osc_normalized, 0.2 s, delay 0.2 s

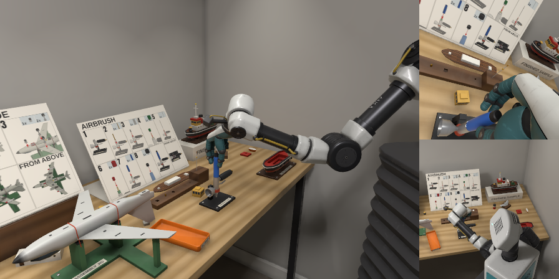R 571 -314 155, 1 1 -100, 48 -88 -1, 22, tips 15 28 125, 24 65 125, 6 66 125, -10 41 65, -21 39 60. Base. Camera 641 625 538, -5 -95 -31, -100 5 0

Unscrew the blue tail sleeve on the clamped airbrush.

[0.004, -0.002, 0.001, 0.008, 0.001, -0.536, 0.53, 0.000, 0.000, 0.000, 0.000, 0.000, 0.000, 0.000, 0.000, 0.000, 0.000, 0.000, 0.000, 0.000, 0.000, 0.000, 0.000, 0.000, 0.000]
